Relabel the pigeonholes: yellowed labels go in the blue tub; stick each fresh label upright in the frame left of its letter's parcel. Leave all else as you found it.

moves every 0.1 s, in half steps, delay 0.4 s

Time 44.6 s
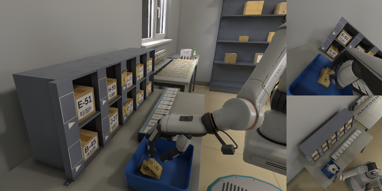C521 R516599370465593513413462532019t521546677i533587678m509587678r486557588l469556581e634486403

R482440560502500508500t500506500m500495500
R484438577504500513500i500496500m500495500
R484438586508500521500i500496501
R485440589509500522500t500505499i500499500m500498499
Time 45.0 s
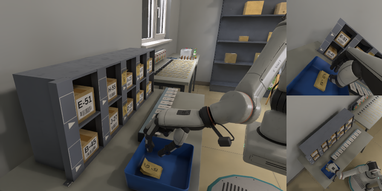C521 R513592374463592514413461532013t521550677i533585678m509584678r486557593l470556584e636484406

R486442587509502522500t501511496i499496498m500495497r500501496l500501497
R486440591509502524500t500499500i500499500m500499500r500500501l501500500
R485440589510500522500t500496501m500501501r500500501
R486442587509500522500l500499502
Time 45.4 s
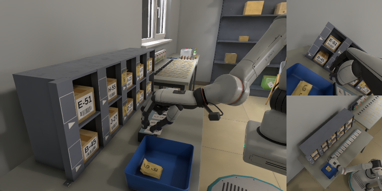C521 R508578392452586517419449529005t521554677i533580678m509580678r486557594l470555585e644481414

R485440589509502522500
R485440589509502522500
R485442589509502522500
R485442589509502524500
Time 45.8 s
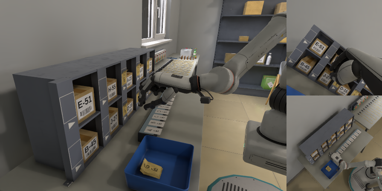C521 R503565412439576522429435526003t522554676i533580678m509579678r486557594l470555585e650480419

R484442587509502524500
R485448580508500521500
R485458570508500516500
R481470558504502509500
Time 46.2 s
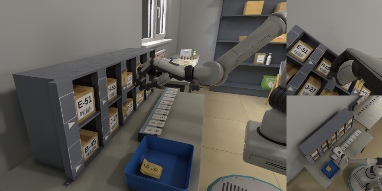C521 R498552431427563526440423522004t522554677i533579678m509579678r486557594l469555585e652480422

R475482545
R474492533
R476502520
R486504509
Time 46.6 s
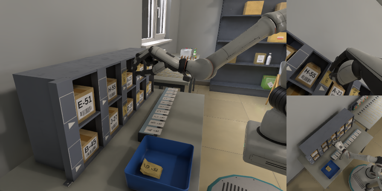C521 R493542447421554528449416518004t522554677i533579678m509579678r486557594l469555585e650480423

R497500504
hold
R503500501
hold
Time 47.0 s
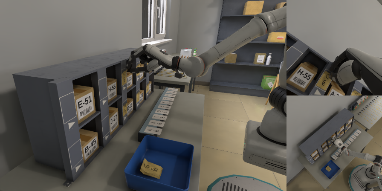C521 R487542452421554529449416518004t522554677i533579678m509579678r486557594l469555585e645481424

hold
R489504505501500502500
R477510507
R481514507
R495512503
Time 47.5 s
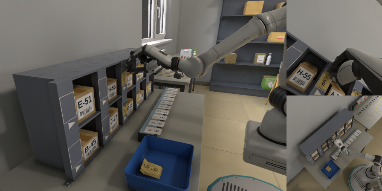C521 R487542452421553529450415518004t522554677i533579678m509579678r486557594l469555585e644481424

R501514502i501502500
R501516502
R506518499i501502500
R510518497
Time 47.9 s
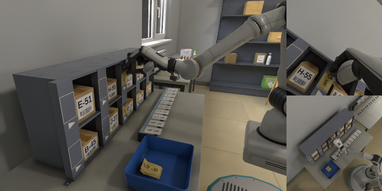C521 R484544453420553529450415518003t522554677i533578678m509579677r486557594l469555585e639482425

R508520498m500499500
R506512499t500503500i500501500
R504510500t500505500i499500500
R503506501
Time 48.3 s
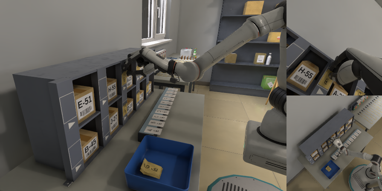C521 R485547452420553529451415518005t522554677i534581678m509580678r486557594l469555585e638482425

Rt500503499i499498500m500497499l501500499
Rt501512494i499492497m499492496r500500497l501501497
Rt503524489i498486495m499486493r500500496l501501496
Rt504532485i497483493m498482491r500500496l501501496
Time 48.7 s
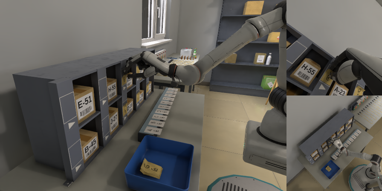C521 R485549452420552529451415518002t522557677i534581678m509581678r486557594l469555585e638482425

R504500500r500500496l501501496
R512500497m499484492r500500496
R522496491i497484493r500501496l500501497
R536492483r500501496l500501497
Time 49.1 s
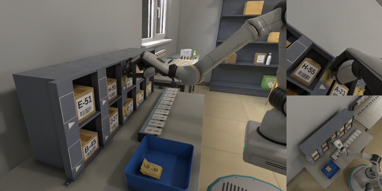C521 R485549452420552529451415518000t522562674i534579677m509579677r486557590l470556581e637482425

R542492471r500501496l500501497
R536504450497500495500
R529520431494500487500r499501497l500501497
R524532417494500483500
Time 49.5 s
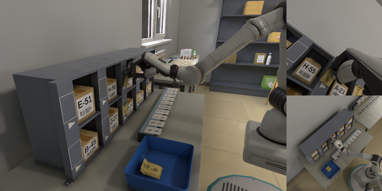C521 R488550451420553529451415518000t522563674i534578677m509578677r486558585l470557577e641481424

R523536409492500479500
R523540405491500476500t503529486i496484493r500502499
R522538407491498476500
R524540406489498477500
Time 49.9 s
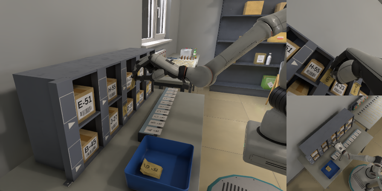C521 R496552439423558528446418520000t522563674i534578677m509578677r486559581l469559574e648480422

R523538409490500478500
R522538407491498476500
R522540407491498476500
R522540407491498476500
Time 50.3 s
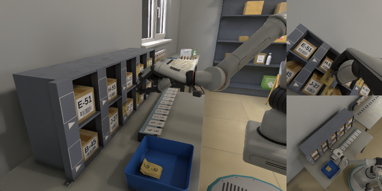C521 R502562418434571524433430525000t522563674i533578677m509578677r486560580l469559573e650480419

R521540410491500476500
R521538410489500477500
R522540416490498478500
R517546430493498486500
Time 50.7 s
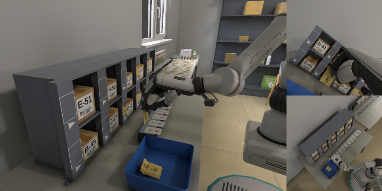C521 R508572397448583520422444529000t522563674i533578677m509578677r486560580l469559573e647481416

R512552447496498491500
R510560466
R505560482t502521491i497487495m499488494r500501499
R503552492t501507497i499496498m500496498
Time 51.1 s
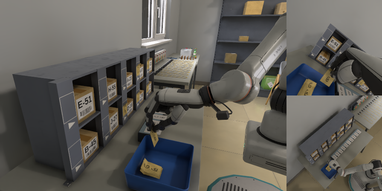C521 R514582377462591514414459532000t522563674i533578677m509578677r486560580l469559573e641482410

R502538499t500499500i500501500m500501500r500499500
R502520504t500499500m500501500r500499500
R502508504t500499500i500501500m500502500
R501500502t500498500i500502500m500502500
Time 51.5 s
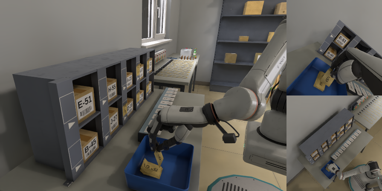C521 R516595370465593513413462531000t522563674i533579677m509578677r486561580l469559573e635485404

Rt500492500i500506500m500505500r500500502l500499502
Rt500487501i500508500m500506500r500499502l501497504
Ri500505500r500498508l501498508
Rt500493501i501501500r500498506l500499505
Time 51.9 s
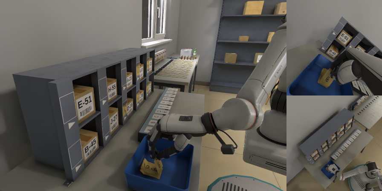C521 R516599370464593513413462532000t522560675i533581677m509581678r486560580l469559573e634486403

Rt500497501l500499503
Ri500499501r499500503l500500502
R496484506l501500502
R489468514t500501500m500499500r500500506l501500504
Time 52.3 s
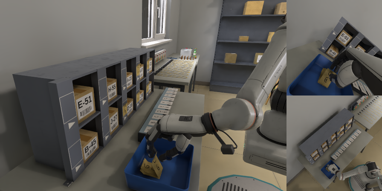C521 R516599370464593513413462531018t522548675i533588677m509587678r486558586l469556579e633486403

R482462537500502504500t500504500i500494500m500496500
R479466563502502508500t500504500
R478472588505500515500t500504500i500494499m500495500
R482482600509500522500t500504500m500496500
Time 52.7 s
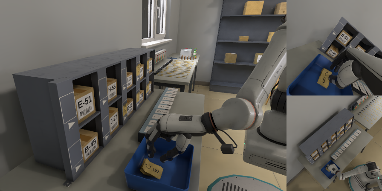C521 R515597371464593513413462531020t521546676i533587678m509587678r486558590l469556582e635485404

R484488601510500526500i500498500
R484488605511502528500t500505499i500497500m500498499r500500499
R483486604511502528500t499500500i500500501m500499500r499500500
R481488604511500528500t500504499i499498499m500498499r500500499
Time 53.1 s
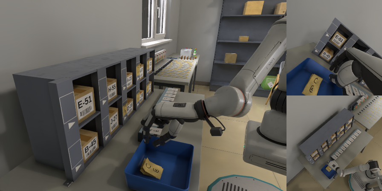C521 R509591386457589515416455531009t522550676i534580678m509582678r486557594l470556584e637483410

R483488604511500528500t501512496i499494497m500494497r500500496l500500497
R485490603511502528500t500499501i500501500m500501501r500500501l501500500
R483490604510502526500r500500502l500500501
R482490602510502526500m500503502r500500502
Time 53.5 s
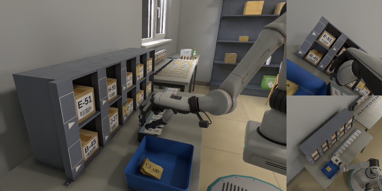C521 R504587409441578521427437527004t521554676i534579678m509579677r486557594l470556584e635484415

R483490588511502523500
R483494575509500518500
R479498563503500512500l501500500
R475502554503502505500
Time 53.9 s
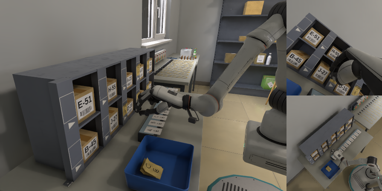C521 R498584431427563526441422522003t521554677i533579678m509579678r486557594l470556584e626487420

R474504539
R478508524
R487504511
R495500504
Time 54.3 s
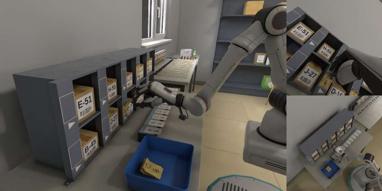C521 R493583447420554528450416518005t521553677i533579678m509579678r486557594l470556585e618491426

hold
R503498501
hold
hold
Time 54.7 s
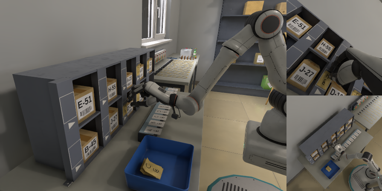C521 R488585452421553529450415518005t521553677i533579678m509579678r486557594l470556585e614493427

R487502504
R475506508498500501500
R481512507
R494512505
R499512503
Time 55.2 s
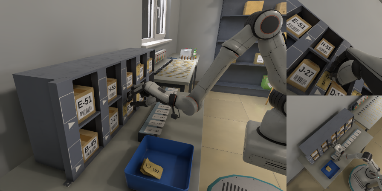C521 R487585452421553529450415518005t521553677i533579678m509579678r486557594l470556585e613493427

R501514502
R506516499500500500500i501501501
R510518497
R508520498
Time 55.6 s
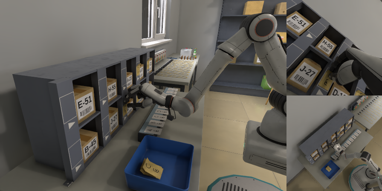C521 R484587453420553529451415519004t521553677i533578678m509579678r486557594l470556585e610495428

R506514499t500504500i500498500
R504510500t500506499i500498499
R503504501t500504500i499497499
Rt501508497i498493498m500495498r500500499l500500499
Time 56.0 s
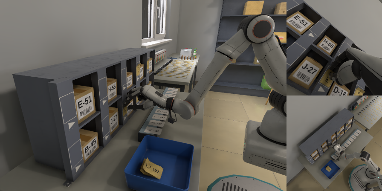C521 R485591452420553529451415518006t521553677i534580679m509580678r486557594l470556585e608497428

Rt502519492i497487496m499489495r500500496l500500496
Rt504531485i496481492m499483491r500500496l501500496
Rt504533484i496480491m498483491r500500496l501501496
R504502500r500500496l501501496
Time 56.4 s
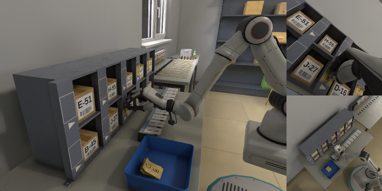C521 R485592452420552529451415518000t522558676i534579679m509579678r486557594l470556584e607497428

R512496497r500500496
R521494492m500483491r500501496l500501497
R531488485r500501496l500501497
R536480478
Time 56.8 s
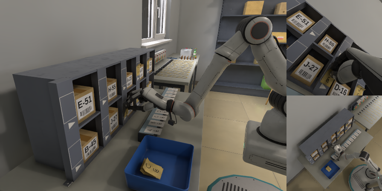C521 R485592452420553529451415519000t521562675i534576678m507578677r486557588l470557579e607498428

R536470458497500495500t504530486r499501496l500501497
R530462439494500487500
R526458421494500483500
R525462413492500479500r500502499l500501499
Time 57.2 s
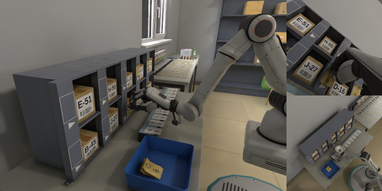C521 R491590449420553529451415519000t522562675i534576678m509578677r486558583l470558575e611495426

R525470408491500478500
R525476404491498478500
R524480402490498478500r499502499
R523484405490500478500
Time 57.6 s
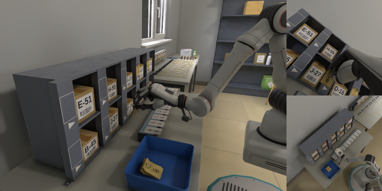C521 R498583433427563527441422522000t522562675i534576678m509578677r486559580l469559573e628486419

R524488402491498478500
R525492404491498478500
R523494405491498478500
R523500405490498478500
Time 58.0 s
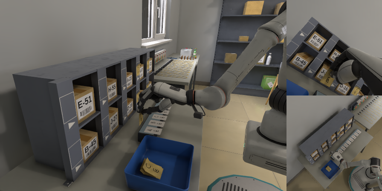C521 R504580411439576523429434527000t522562675i534576678m509578677r485561580l469560572e640482416

R524508406490500478500
R521518410491500478500
R516532428493498481500
R512546447494498487500
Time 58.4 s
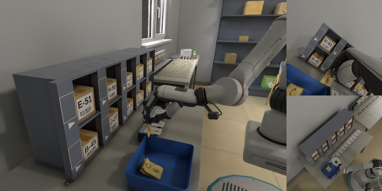C521 R510579389451586518420448530000t522562675i534576678m509578677r485561579l469560572e644481413

R508558470497500493500
R504560485t503523490i496486494m499487493
R502550495t501508497i499495498m500495498
R503536501t500499500i500501500m500501500
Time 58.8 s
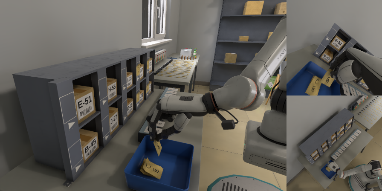C521 R515587372463592513414461532000t522562675i534576678m509578677r485561579l469560572e640483408

R501520502t500499500i500501500
R501508502t500499500i500502500m500502500
Rt500498500i500502500m500502500
Rt500493500i500506500m500506500r500499502l500499502
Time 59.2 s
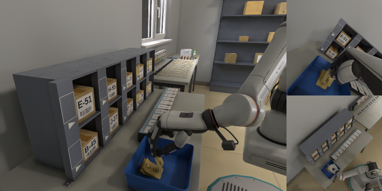C521 R516598370465593513413462532000t522560675i535577678m510578678r485561579l469560572e634486403

Rt500488501i499508500m500508500r500500505l500500504
Rm500505500r500499506l501498505
Rr501495506l502497508
Rt500497501r501496506l501497506
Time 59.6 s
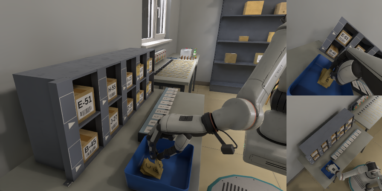C521 R516599370465593513413462532003t522557675i535581678m509582678r485561580l468559573e634486403

R500494504r500499506l500500502
R494480510r499501505l500500503
R488464521t500504500i500496500m499497500l501499503
R490452545499500503500t500506500i500495500m499495500r500500502
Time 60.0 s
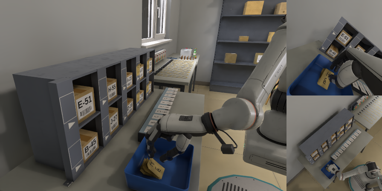C521 R516599370465593513413462532019t522547676i534587678m509587678r486556588l469556581e634486403

R494448570502498508500i500495500
R500450591503500512500t500505500i500495500m500496500
R503456598507500514500t500504498i500497499m500498499
R504458600507500514500t501516495i498492497m500493497r500501496l500501497
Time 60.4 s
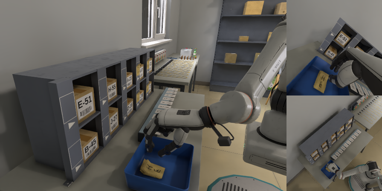C521 R513592375464592513413462532014t522549677i534584678m509584678r486557594l470555584e637484407

R505456602506502517500t500502500i500498500m500499500r500500499l501500500
R503456603506502517500t501508498i499495499m500496499r500500498l501500498
R503458598507502514500t501507498m500497499r500500496l501501496
R504456600508502516500t499494502i501503501m500501502r500500502l500500501
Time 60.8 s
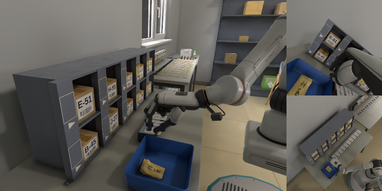C521 R512582396455588516417453530000t522557675i533578677m509579676r486557593l470556584e646481416

R506456599508500516500m500503502r500500503
R504458600508500516500r500500503l500500503
R503456603506502517500i500501500r500500501l500500501
R506458599505502515500
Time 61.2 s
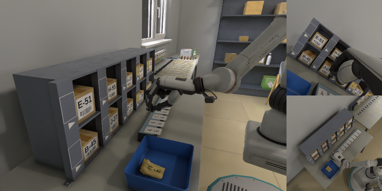C521 R512572418445581519424442528000t522561675i533577677m509577676r486557590l470556581e656479421

R505454602508502516500
R504458600508502516500
R503458598508502516500
R503458598508500516500
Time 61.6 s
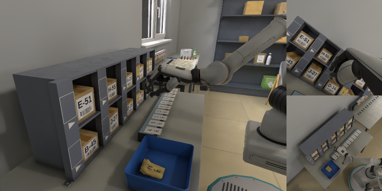C521 R511563441436574522431432525004t521554677i534579678m509579678r486557594l470555584e662479422

R502456601506500517500
R504458600506502517500
R505460598507502514500
R501464586506502513500
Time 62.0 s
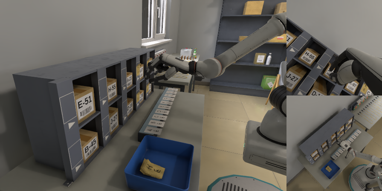C521 R511553463428565525439424522004t521554677i534579678m509579678r486557594l469555584e662479422

R497474572505502511500
R491482560
R485488552
R480496536
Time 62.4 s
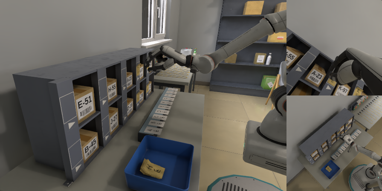C521 R510544484422556527448417519004t521554677i534579678m509579678r486557594l469555584e656479425

R478504519
R486504509
R495502504
hold
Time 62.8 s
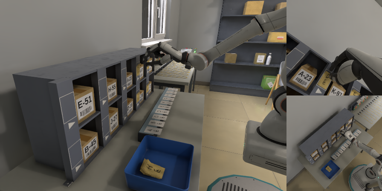C521 R506542495420554528450416518004t521554677i534579678m509579678r486557594l469555584e650480430

R502498499
hold
hold
hold
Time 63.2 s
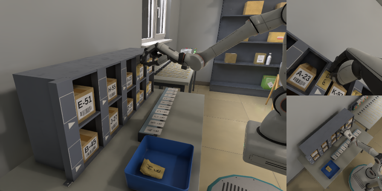C521 R504543497420553529450415518004t521554677i534579678m509579678r486557594l469555584e647481431

hold
hold
R502498499
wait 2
R487502502
R474504506
R480510505
R493512503501500502500
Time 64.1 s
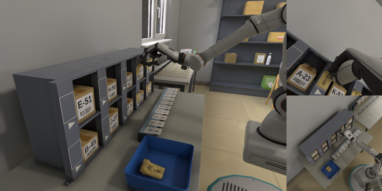C521 R504543497420553529450415518004t521554677i534579678m509579678r486557594l469555584e647481431

R501514502
R503514501
R506516499
R510516497
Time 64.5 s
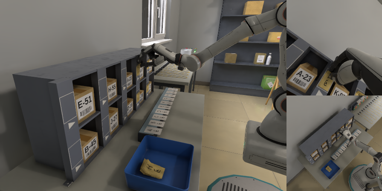C521 R500545497420553529450415518003t521554677i534578677m509579678r486557594l469555584e643482434

R510520497
R506516499t500504500i500499500m500499500
R504510500t501505499i499498499m500498499
R500504500t502515495i498492498m500493497r500500497l501500498
